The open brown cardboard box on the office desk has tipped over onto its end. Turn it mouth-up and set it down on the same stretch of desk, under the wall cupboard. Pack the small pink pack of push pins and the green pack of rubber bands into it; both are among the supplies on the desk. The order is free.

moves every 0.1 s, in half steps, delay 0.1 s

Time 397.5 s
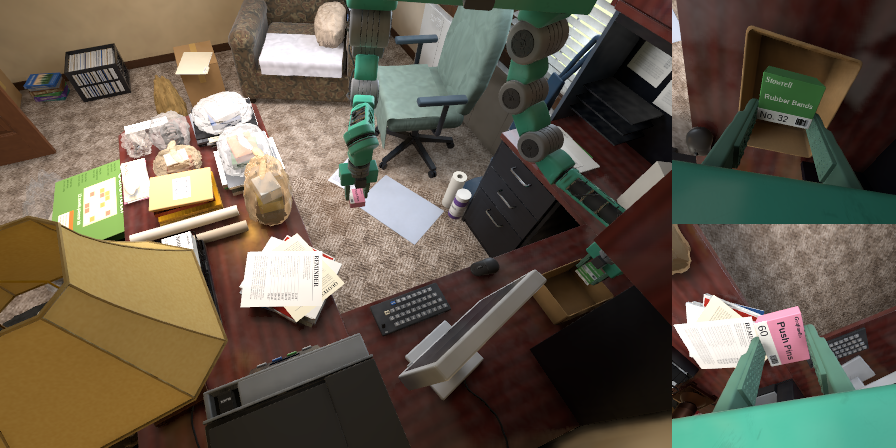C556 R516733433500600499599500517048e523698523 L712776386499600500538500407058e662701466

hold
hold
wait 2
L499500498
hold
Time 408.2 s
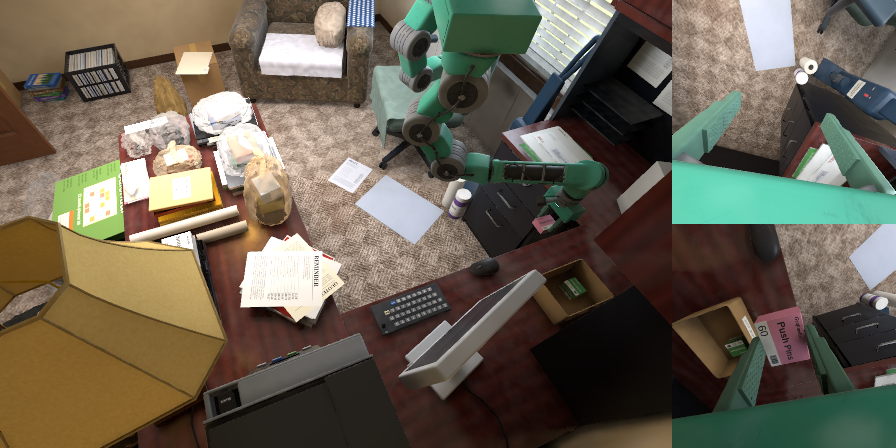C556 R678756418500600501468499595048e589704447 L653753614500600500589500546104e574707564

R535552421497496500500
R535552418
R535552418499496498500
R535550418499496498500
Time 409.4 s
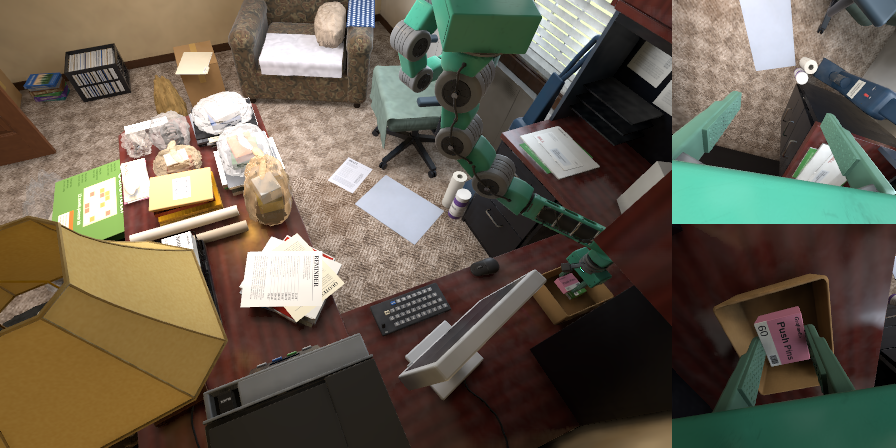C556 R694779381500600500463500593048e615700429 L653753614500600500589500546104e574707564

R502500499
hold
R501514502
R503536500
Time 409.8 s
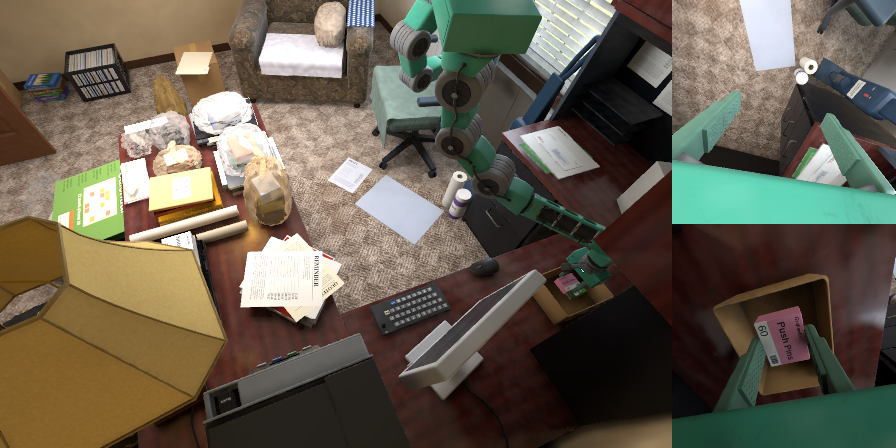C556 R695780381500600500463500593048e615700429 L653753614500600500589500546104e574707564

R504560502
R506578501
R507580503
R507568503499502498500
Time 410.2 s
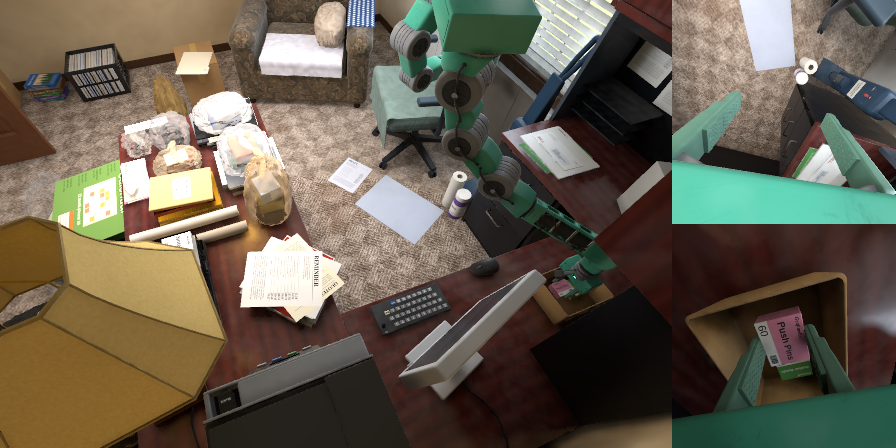C556 R696796381499600501463499593048e620699426 L653753614500600500589500546104e574707564

R506554501
R503538500
R503526500
R501522502
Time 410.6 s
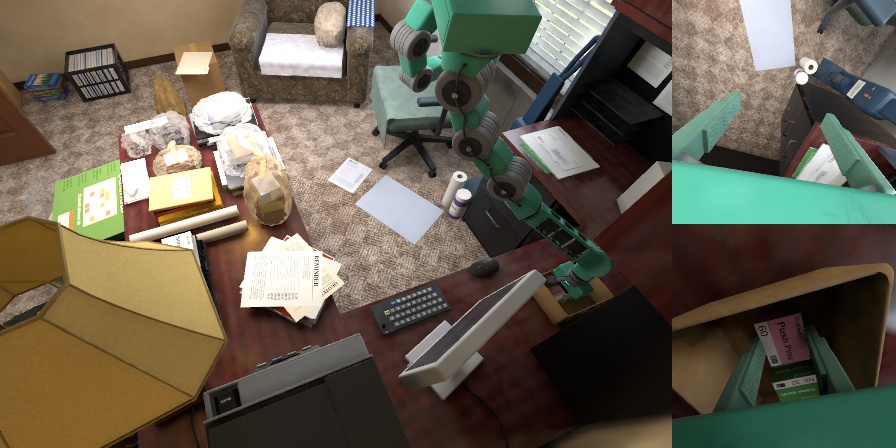C556 R696805381500600500464500593048e625696423 L653753614500600500589500546104e574707564

R501516502498500501519
R502506499
hold
hold
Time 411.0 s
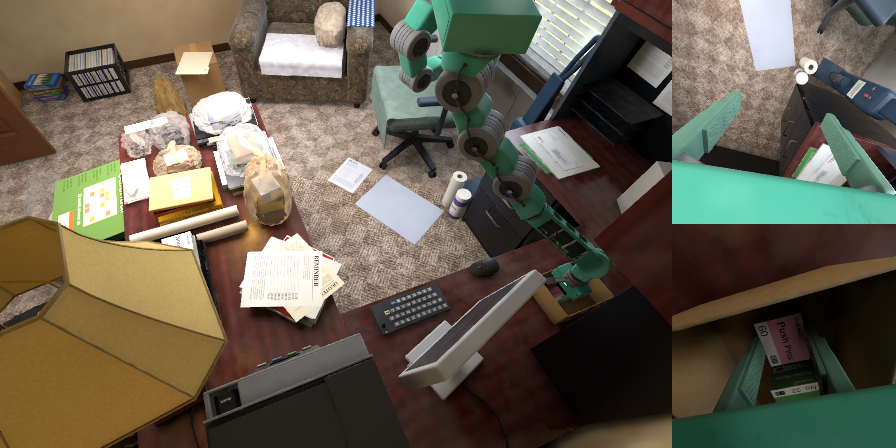C556 R697807381500600500464500593052e627694422 L653753614500600500589500546104e574707564

hold
hold
hold
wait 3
R500474500
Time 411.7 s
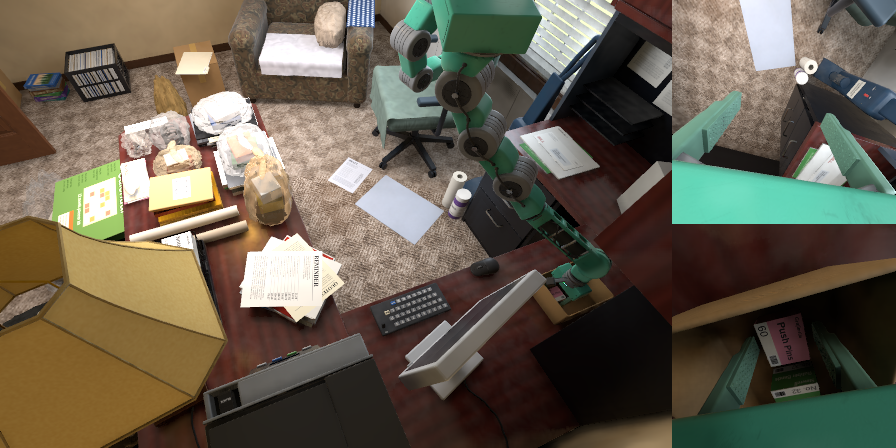C556 R697807381500600500464500593067e627694422 L653753614500600500589500546104e574707564

R500442500
R498418501
R498404501e463508521 Le500502500
R495398506
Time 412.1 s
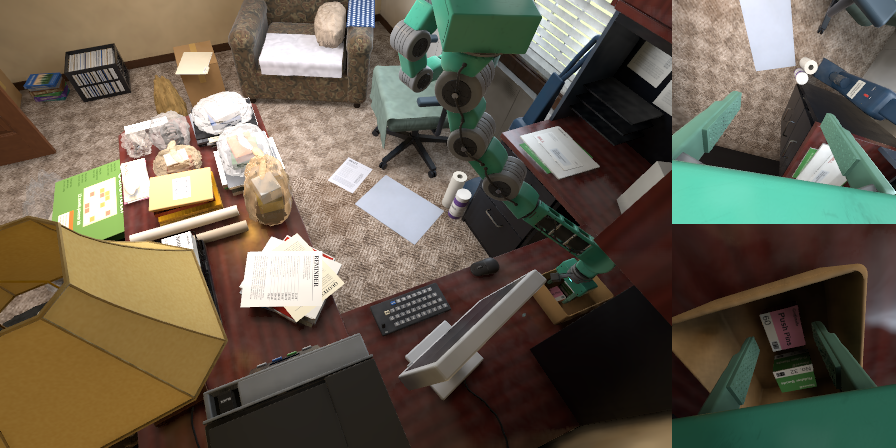C556 R696793381500600499464501593067e619699427 L653753614500600500589500546104e574707564

R489398515
R472412537
R461426555501500502537
R450446570
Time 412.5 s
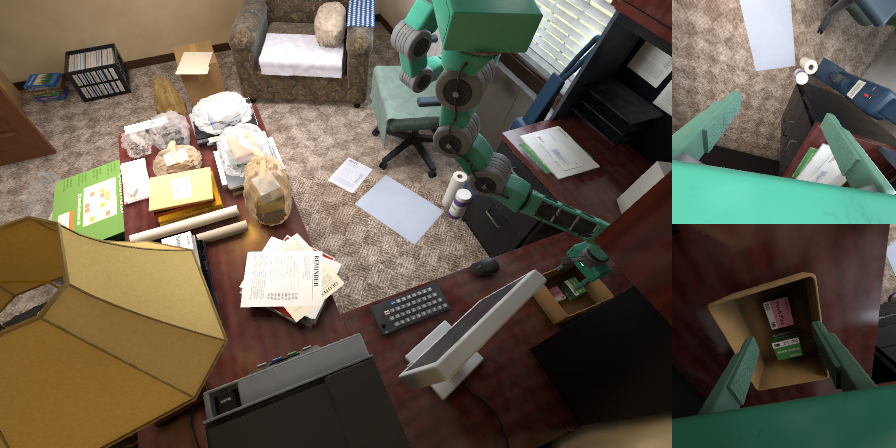C556 R692773387500600499464501593067e608702435 L653753614500600500589500546104e574707564

R444458577
R439464580
R441466579
R450472568
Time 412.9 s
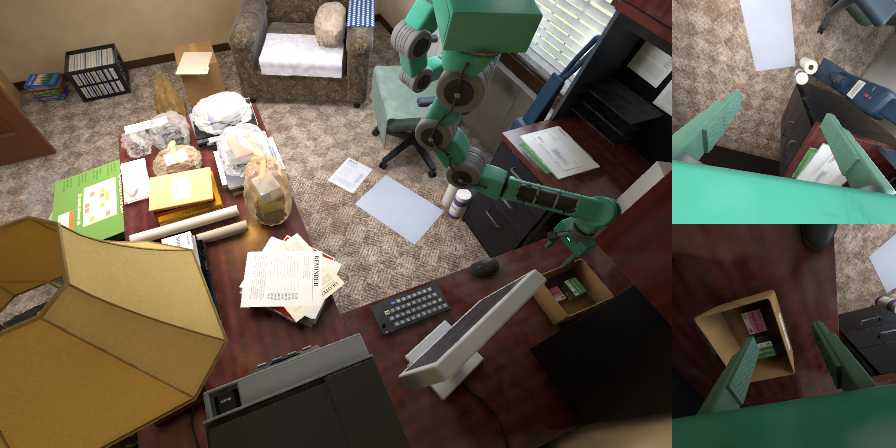C556 R680763403500600499464501593075e593705445 L653753614500600500589500546104e574707564

R461478552
R479488530
R493498510
hold
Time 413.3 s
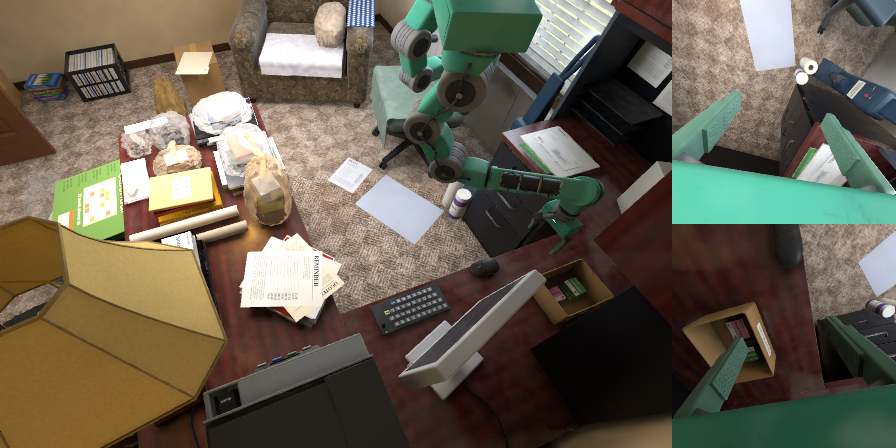C556 R673759412500600499464501593104e586705448 L653753614500600500589500546104e574707564

hold
R500500500
hold
hold
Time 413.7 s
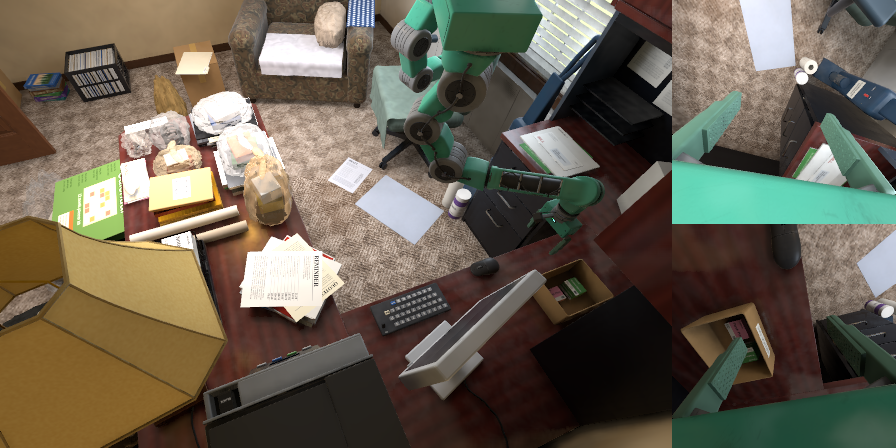C556 R674759412500600500464500593104e586705448 L653753614500600500589500546104e574707564

hold
hold
hold
hold
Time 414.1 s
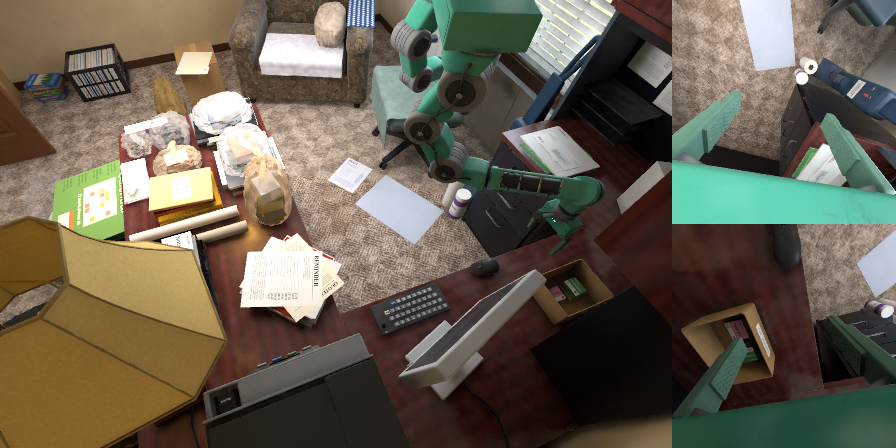C556 R674759412499600500464500593104e586705448 L653753614500600500589500546104e574707564

done
